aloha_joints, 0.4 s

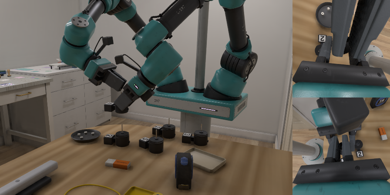R joints -11 52 72 41 69 69, 671 11 976, -22 82 -53, 96 26 1, 9. L joints -12 46 91 38 33 84, 667 24 919, 19 -67 -72, -97 -26 -1, 41. Camera 1266 506 1122, -81 -54 -24, -55 83 0
[-0.207, 0.800, 1.595, 0.670, 0.571, 1.459, 0.44, -0.200, 0.908, 1.265, 0.722, 1.202, 1.196, 0.09]

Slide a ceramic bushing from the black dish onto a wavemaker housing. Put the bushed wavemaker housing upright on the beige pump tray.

[-0.207, 0.800, 1.595, 0.672, 0.571, 1.457, 0.33, -0.206, 0.910, 1.273, 0.727, 1.191, 1.193, 0.00]
